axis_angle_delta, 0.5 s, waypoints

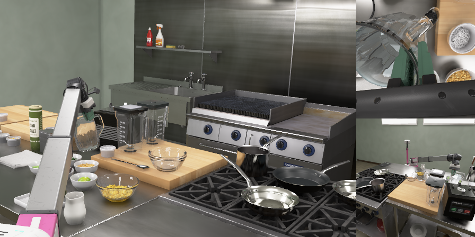R 844 -989 203, -1 -44 -90, -99 -15 8, 11. Camera -754 359 655, 60 -77 -21, -79 -62 3

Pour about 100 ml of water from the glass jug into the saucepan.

position: -0.1 0.2 0.8; rotation: -0.50 -0.87 -0.05 2.2; gripper: 0.0
